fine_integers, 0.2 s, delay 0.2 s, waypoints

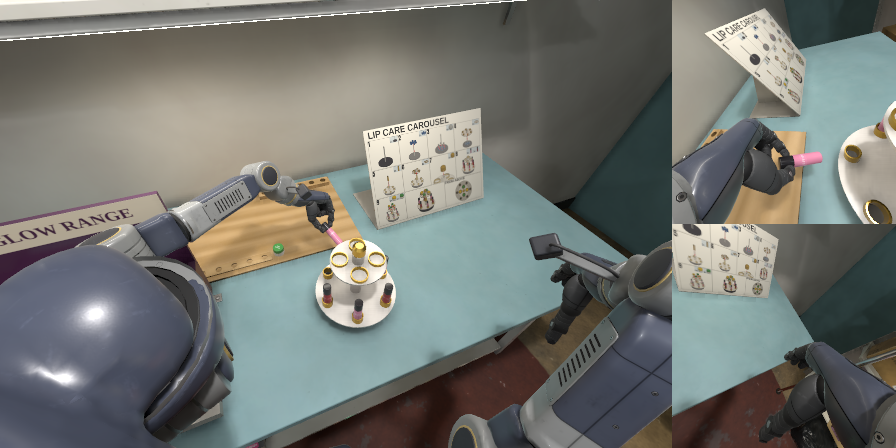R 479 -115 256, 0 0 -100, 100 0 0, 96, tips 15 -12 123, 21 106 124, 4 106 125, -13 107 122, -28 104 102. L 542 379 95, -3 -34 -94, -99 11 -1, 4, tips 16 -34 123, 17 -62 125, 6 -45 63, -10 -42 56, -22 -41 51. Base. Head 34 45. Camera 101 47 664, 58 39 -71, 56 -83 0
47905,-11536,25610,-22218,-22209,57,9600,1500,-1205,12306,2109,10564,12424,398,10633,12533,-1252,10668,12163,-2813,10436,10222,54225,37884,9475,19166,-21379,3397,401,1556,-3448,12344,1658,-6244,12527,631,-4453,6311,-1037,-4185,5615,-2163,-4110,5130,0,0,0,5908,7924

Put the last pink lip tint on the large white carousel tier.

47958,-11566,25596,-22217,-22212,31,9600,1492,-1200,12307,2112,10562,12425,393,10631,12533,-1256,10666,12164,-2816,10434,10224,51959,37603,10928,15205,-26047,1335,0,1727,-4889,11832,1845,-4665,11978,630,-4462,6313,-1060,-4210,5575,-2119,-4108,5132,28,-32,-1,5919,7924
